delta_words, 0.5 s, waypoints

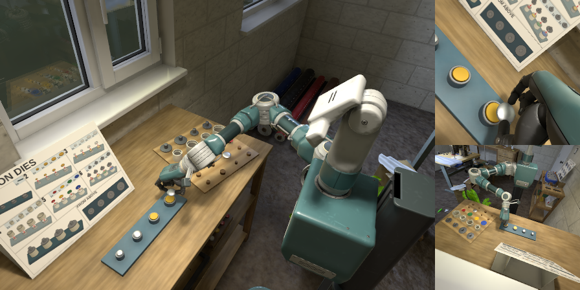R -117 827 694, 0 100 0, -97 1 23, 16, tips 17 25 107, 17 66 108, 7 45 63, -10 43 56, -22 42 50. Base. Camera 889, 4 65 76, 100 -6 0

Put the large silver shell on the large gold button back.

R left 52 down 2 near 81 tipnear 1 ccw 1 close 15t500506497i501493497m500500500r500500500l500500500 B500500500
